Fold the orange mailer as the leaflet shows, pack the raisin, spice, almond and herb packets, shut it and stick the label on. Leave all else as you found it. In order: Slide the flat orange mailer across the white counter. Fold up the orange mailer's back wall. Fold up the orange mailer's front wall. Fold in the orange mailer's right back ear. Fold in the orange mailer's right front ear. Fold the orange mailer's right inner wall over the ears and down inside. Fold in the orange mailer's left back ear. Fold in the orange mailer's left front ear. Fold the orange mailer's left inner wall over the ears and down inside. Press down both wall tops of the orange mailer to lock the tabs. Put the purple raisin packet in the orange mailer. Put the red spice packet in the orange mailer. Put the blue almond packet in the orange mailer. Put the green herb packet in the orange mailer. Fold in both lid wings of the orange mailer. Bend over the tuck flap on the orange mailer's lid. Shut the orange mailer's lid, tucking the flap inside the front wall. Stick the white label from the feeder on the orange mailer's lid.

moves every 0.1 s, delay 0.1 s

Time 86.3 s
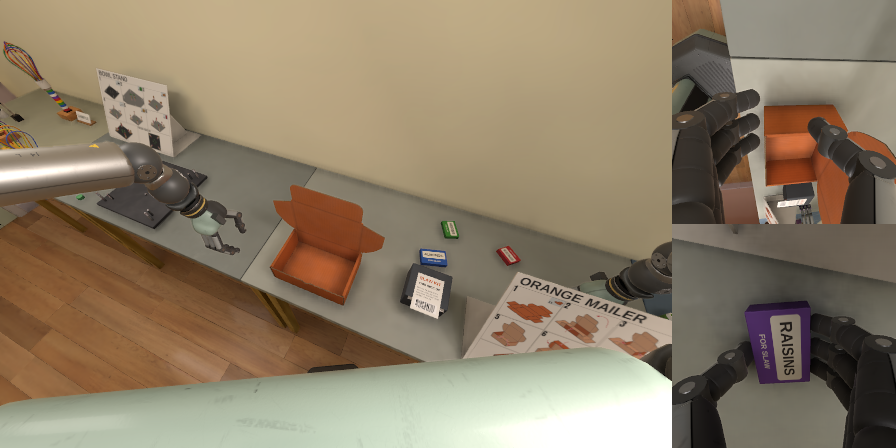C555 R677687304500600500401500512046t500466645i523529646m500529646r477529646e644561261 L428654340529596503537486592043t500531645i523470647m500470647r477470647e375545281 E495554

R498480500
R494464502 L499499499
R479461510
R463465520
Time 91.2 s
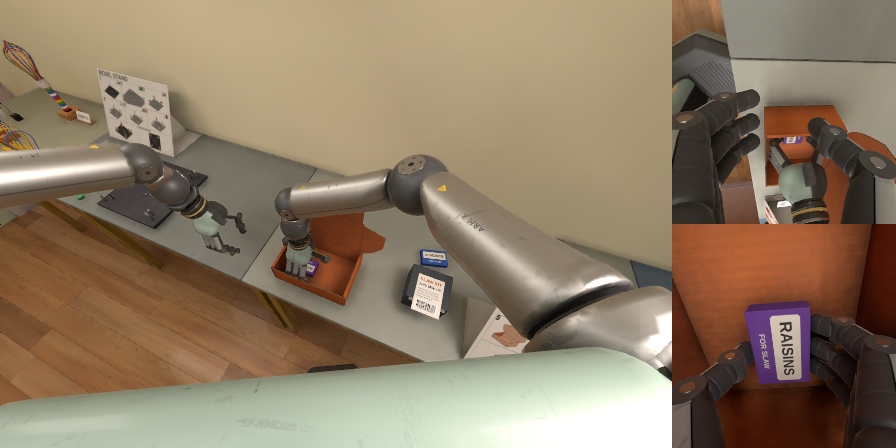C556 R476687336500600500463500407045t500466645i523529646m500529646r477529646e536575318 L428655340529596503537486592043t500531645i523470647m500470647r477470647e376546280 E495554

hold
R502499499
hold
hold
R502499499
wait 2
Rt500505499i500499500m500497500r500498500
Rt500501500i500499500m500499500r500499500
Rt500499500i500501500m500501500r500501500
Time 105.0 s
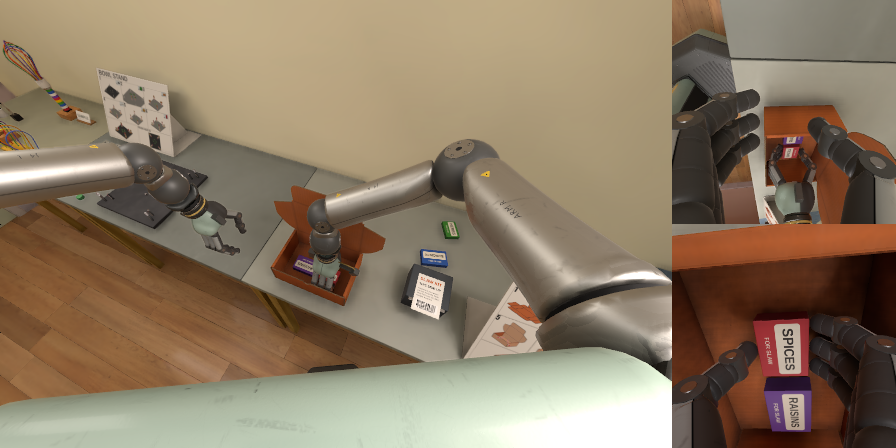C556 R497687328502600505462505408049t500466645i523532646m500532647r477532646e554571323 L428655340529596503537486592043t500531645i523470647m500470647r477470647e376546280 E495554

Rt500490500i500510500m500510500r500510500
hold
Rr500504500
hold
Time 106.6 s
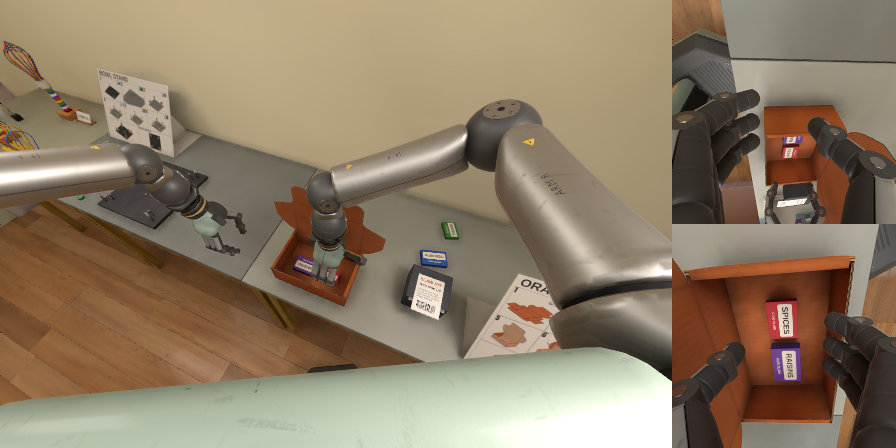C555 R501661324502600505462506408071t500455645i523543646m500543647r477543647e563554325 L428655340529596503537486592043t500531645i523470647m500470647r477470647e376546281 E495554

R552479469499497500500e549486491
R556487471499496500500e552489487
R559490479499496500500
R561491490499495500500
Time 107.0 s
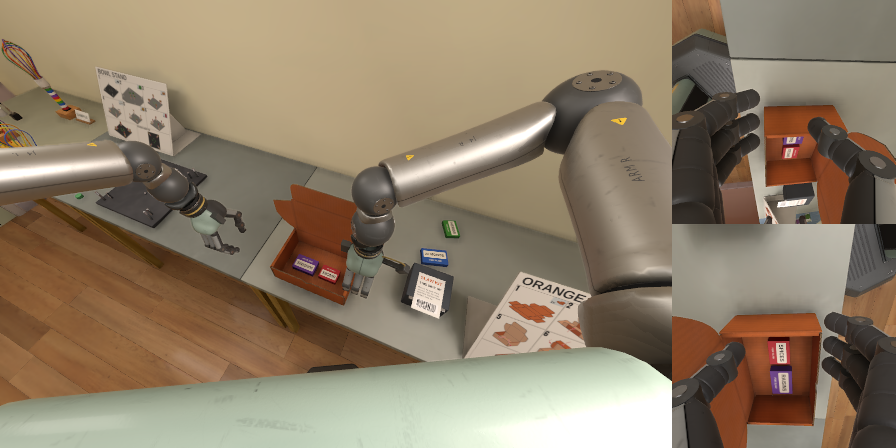C556 R522650312501600505466505406071t500455645i523543646m500543647r477543647e585546322 L428654340529596502537486592043t500531645i523470647m500470647r477470647e376545280 E495554

R563494503498494499500
R561495517498495499500
R556497529499495500500
R552499537499495500500e533497469
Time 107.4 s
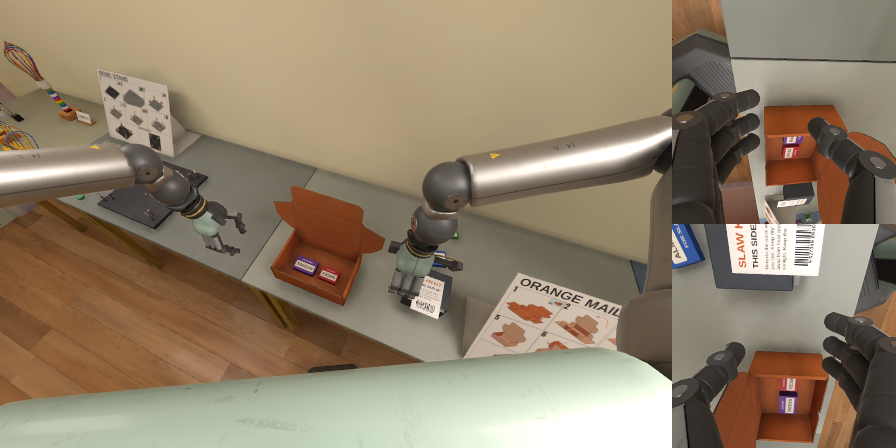C555 R548648313501600503473503404071t500455645i523543646m500543647r477543647e613545307 L428655340529596503537486592043t500531645i523470647m500470647r477470647e376546281 E495554

R546500543499495499500
R543502546499494499500
R542506545499494499500
R540515539499495500500
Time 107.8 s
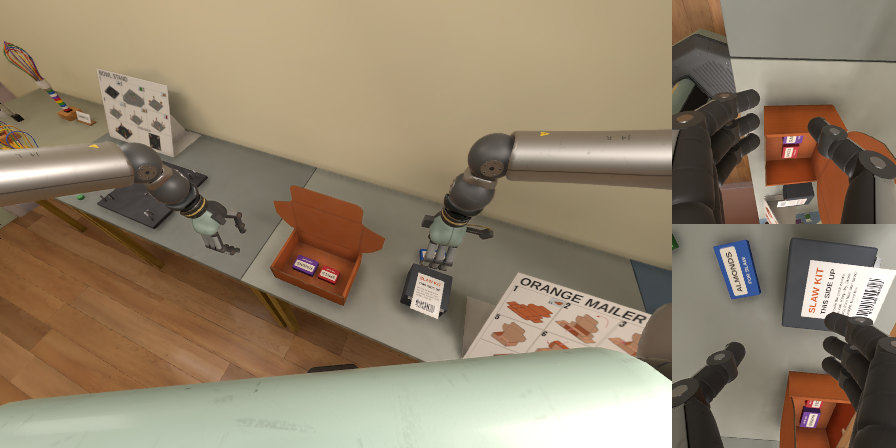C555 R569648332500600501481501402071t500455645i523543646m500543647r477543647e624544297 L428655340529596503537486592043t500531645i523470647m500470647r477470647e375545281 E495554

R535528528500497500500
R525537515501498500500
R512538501
R503529493e498518503
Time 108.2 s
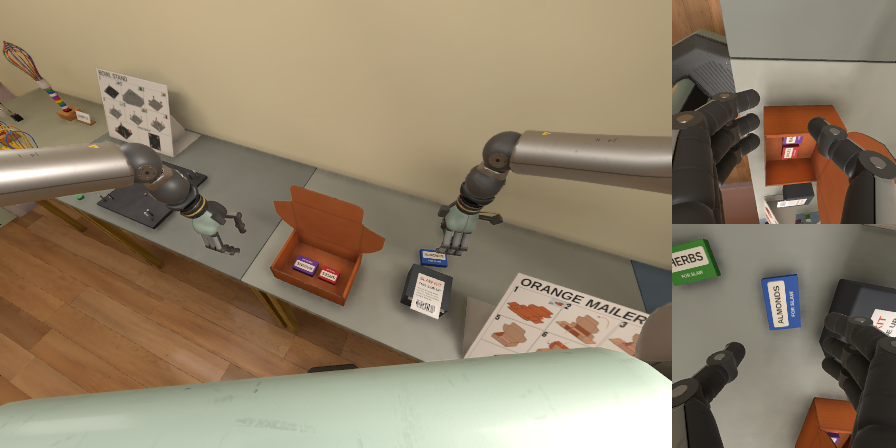C556 R584661345500600499486499401071t500455645i523543646m500543647r477543647e624551297 L428655340529596503537486592043t500531645i523470647m500470647r477470647e375545280 E495554

R500514494e499512502
hold
hold
hold
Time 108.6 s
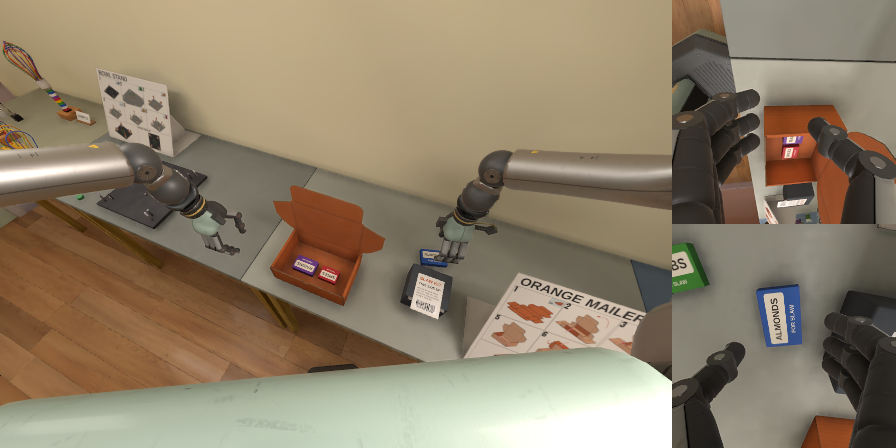C556 R585667344500600500486500401071t500455645i523543646m500543647r477543647e625554297 L428655340529596503537486592043t500531645i523470647m500470647r477470647e375545281 E495554

hold
hold
R499499499
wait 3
R498519500500498500500
R497538502500497500500
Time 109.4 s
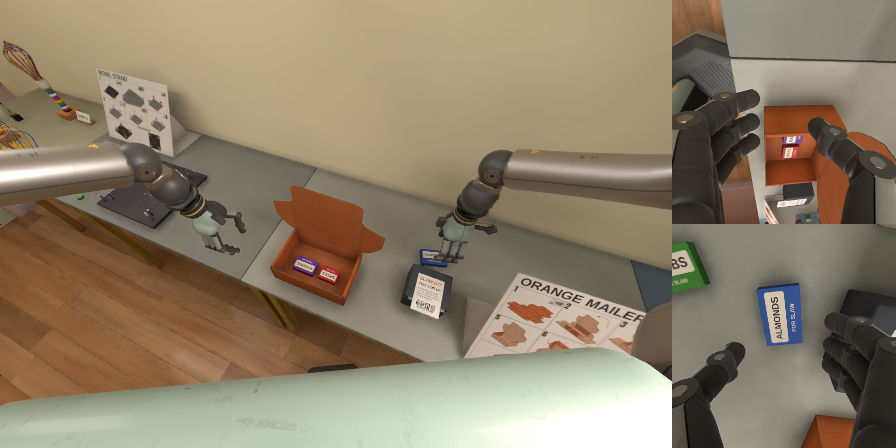C556 R584667344500600500486500401071t500455645i523543646m500543647r477543647e625554297 L428655340529596503537486592043t500531645i523470647m500470647r477470647e375545281 E495554

R498542501
R499534501
R500524499
R500514498
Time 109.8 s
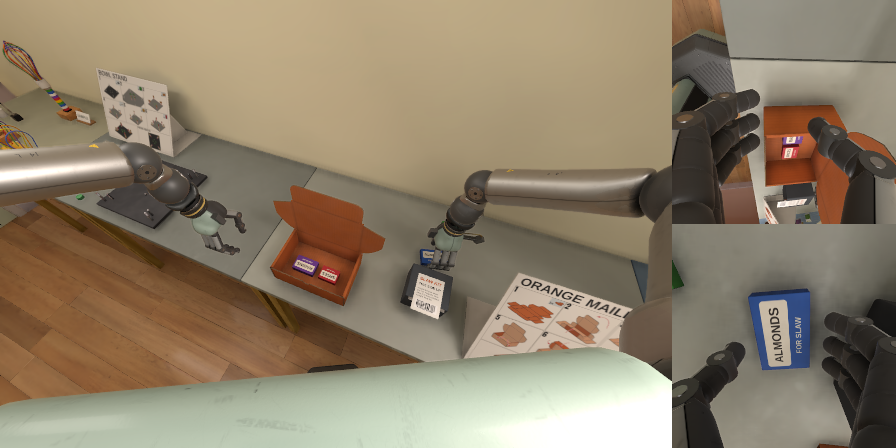C556 R584683345500600500489500401071t500455645i523543646m500543647r477543647e619562301 L428655340529596503537486592043t500531645i523470647m500470647r477470647e376545280 E495554

R500506498
hold
hold
hold
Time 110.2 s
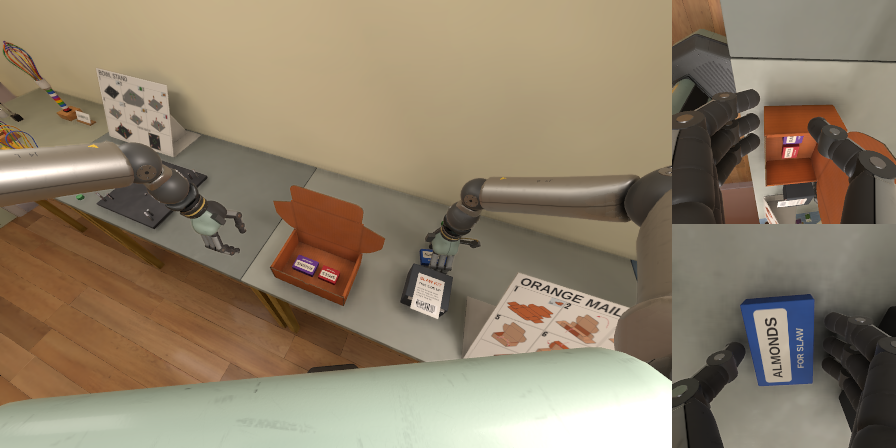C556 R584687345500600500489500401071t500455645i523543646m500543647r477543647e618565302 L428655340529596503537486592043t500531645i523470647m500470647r477470647e375545281 E495554

Rt500504500i500496500m500497500r500496500
Rt500507500i500493500m500493500r500493500
Rt500510500i500490500m500490500r500490500
Rt500511500i500489500m500489500r500489500
Rt500503500i500498500m500499500r500498500
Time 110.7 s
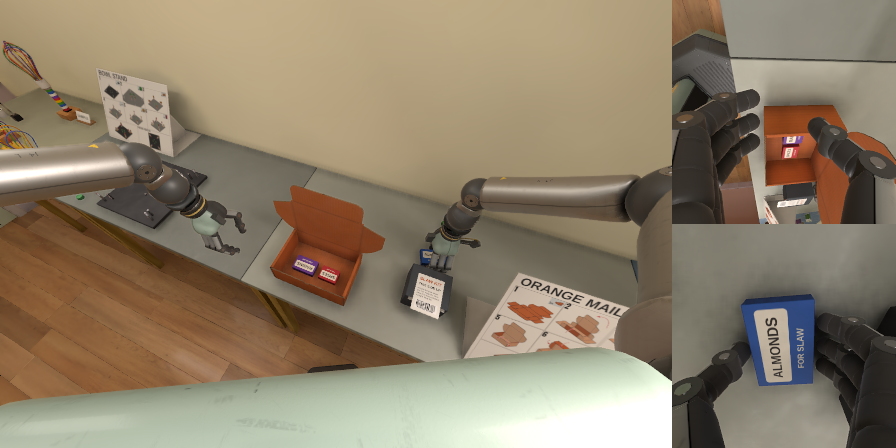C556 R584687345500600500489500401057t500462645i523536646m500536647r477536647e618565302 L428655340529596503537486592043t500531645i523470647m500470647r477470647e375545281 E495554

Rt500506499i500498500m500498500r500498500
Rt500509498i500497499m500497499r500497499
Rr500496499
Rt500509498i500494499m500495499r500494499
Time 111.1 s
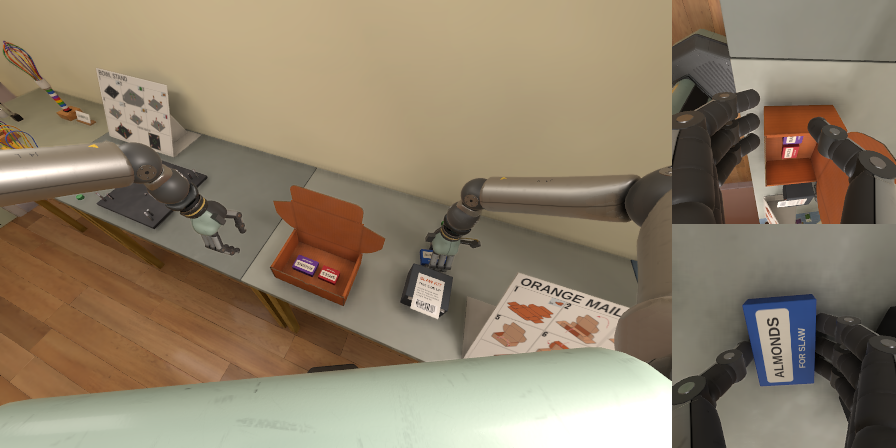C556 R584687345500600500489500401051t500465645i523533646m500534647r477533646e618565302 L428655340529596503537486592043t500531645i523470647m500470647r477470647e375545281 E495554

hold
Rt500508499
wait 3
R500489499
R500471499
R499454500e508475496
R499443500
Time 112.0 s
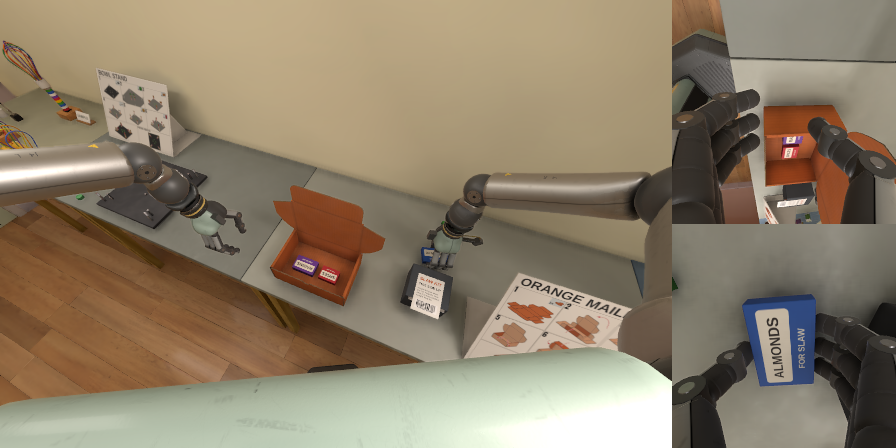C556 R584682345500600500489500401051t500465645i523533646m500533647r477533646e620562300 L428655340529596503537486592043t500531645i523470647m500470647r477470647e375545280 E495554

R495440497500501500500
R490442492500503499500
R480453482500505499500
R469469469500505500500
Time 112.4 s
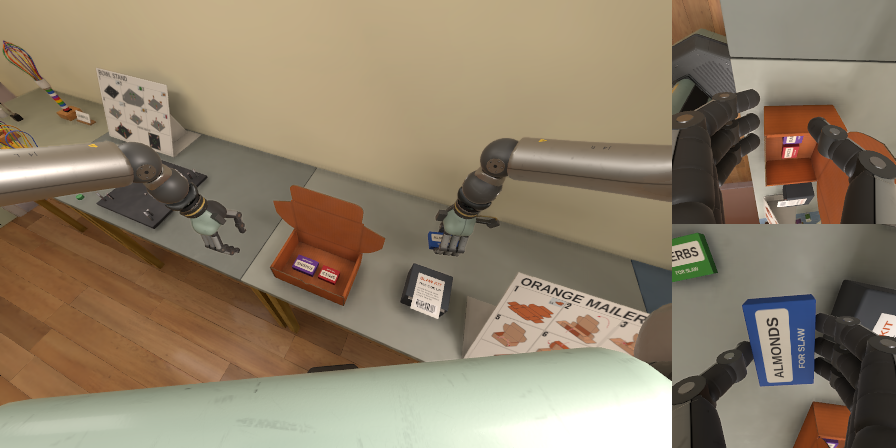C556 R581657344500600501487501401051t500465645i523533646m500533647r477533646e626550296 L428654340529596503537486592043t500531645i523470647m500470647r477470647e375545281 E495554

R462482459500505500500
R459491454500505500500e492496509
R457496454500504500500e484498517
R455498457500504500500e477500524
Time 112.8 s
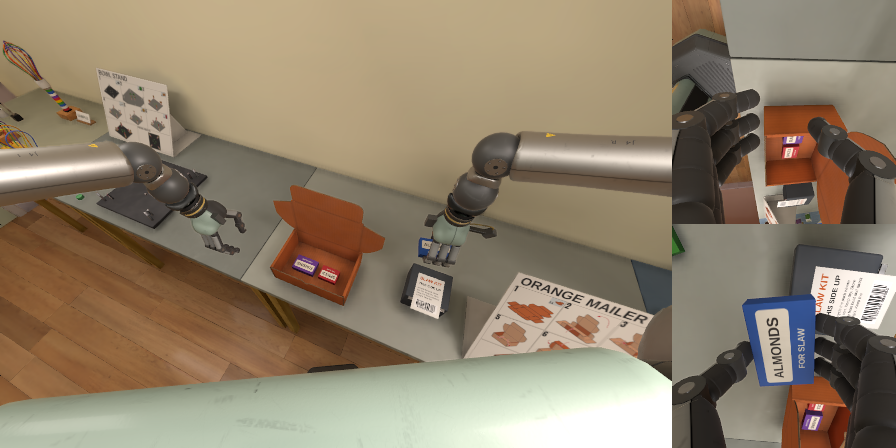C555 R566647328501600502479502402051t500465645i523533646m500533646r477533646e625547296 L428654340529596503537486592043t500531645i523470647m500470647r477470647e375545281 E495554

R451500462499505501500e467502531
R447502469499505501500e455503537
R443503481500505501500e445500539
R440504491500505501500e435494537
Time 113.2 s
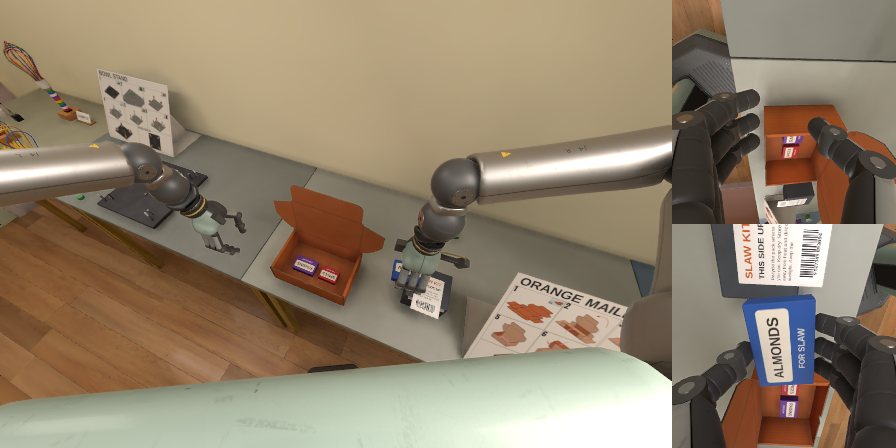C555 R545648311501600502473502404051t500465645i523533646m500533646r477533646e611547309 L428655340529596503537486592043t500531645i523470647m500470647r477470647e375545281 E495554

R439505502500505500500e432496531
R440506511500505500500e436504523
R443506517500504501500e444508515
R447506523501503501500e449508510
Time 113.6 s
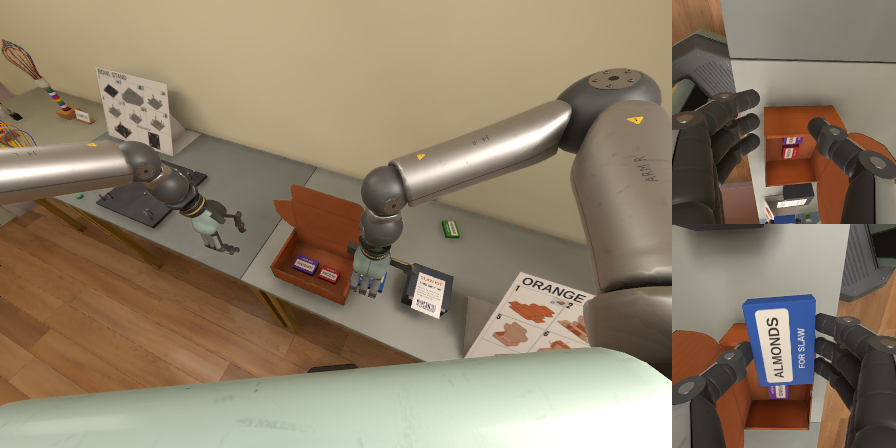C556 R519650312502600502466502406051t500465645i523533646m500533646r477533646e582546322 L428654340529596503537486592043t500531645i523470647m500470647r477470647e376545280 E495554

R449508526500502501500e450508506
R449509528
R450512529
R451516528
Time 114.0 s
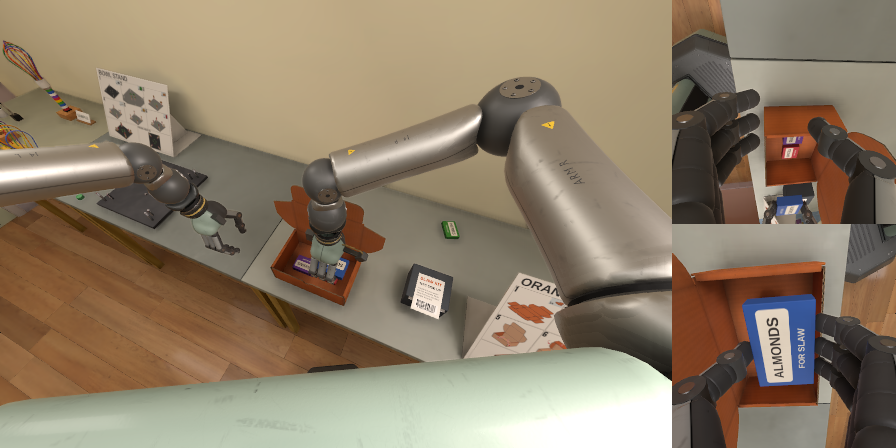C556 R495654323502600502462502407051t500465645i523533646m500533646r477533646e559550325 L428655340529596503537486592043t500531645i523470647m500470647r477470647e376545281 E495554

R459525525
R472536521
R485541515
R497540509
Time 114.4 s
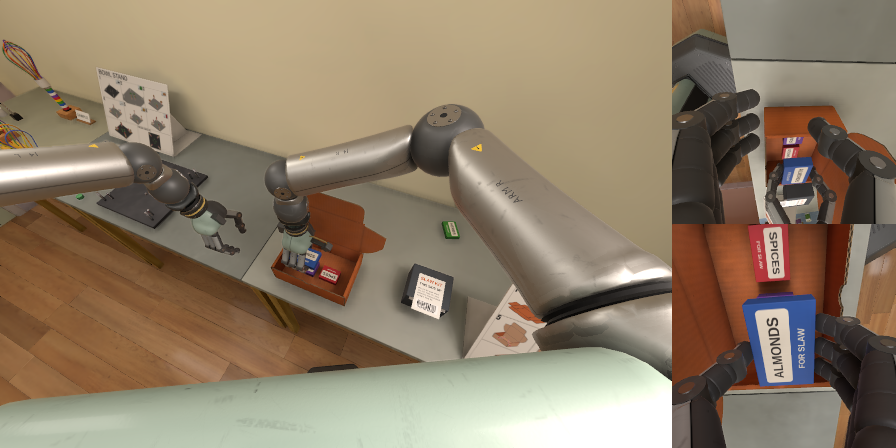C556 R477666334502600501463502407051t500465645i523533646m500533646r477533646e540559322 L428655340529596503537486592043t500531645i523470647m500470647r477470647e377545281 E495554

R503531504
R504520500
R502511498
R501505499
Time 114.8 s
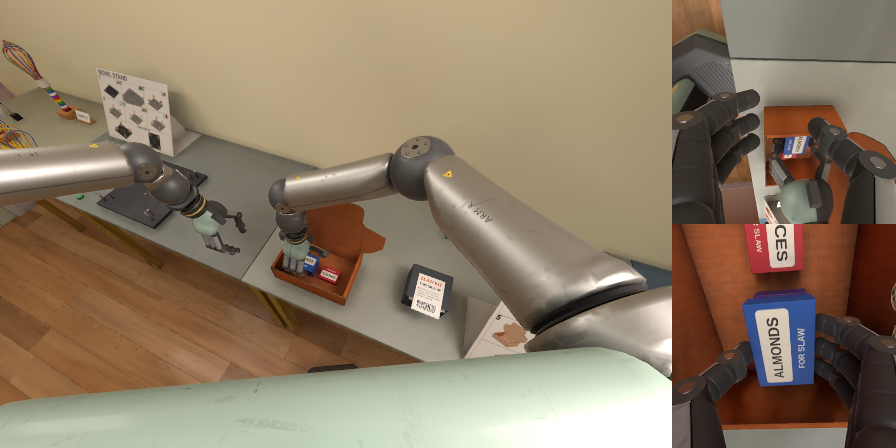C556 R476680337501600502463502407051t500465645i523533646m500533646r477533646e535568319 L428654340529596503537486592043t500531645i523470647m500470647r477470647e376545280 E495554

R501502499
hold
hold
hold
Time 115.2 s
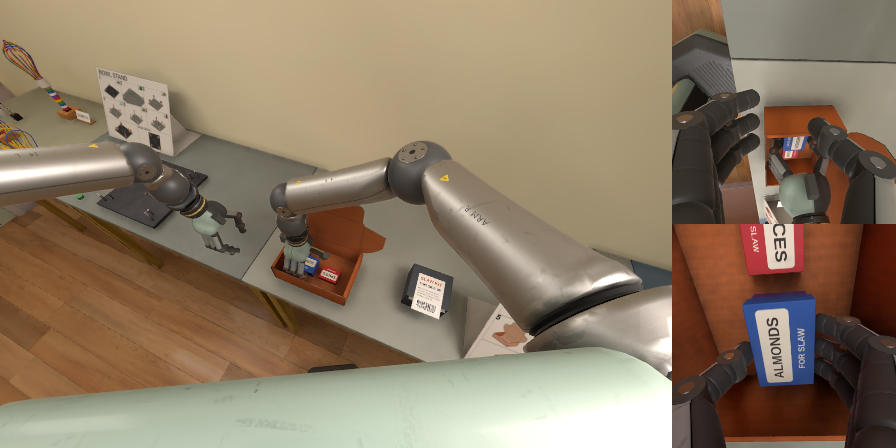C556 R476682337501600502463503407051t500465645i523533646m500533646r477533646e535570319 L428655340529596503537486592043t500531645i523470647m500470647r477470647e376545281 E495554

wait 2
R502498499
hold
R502499499
hold
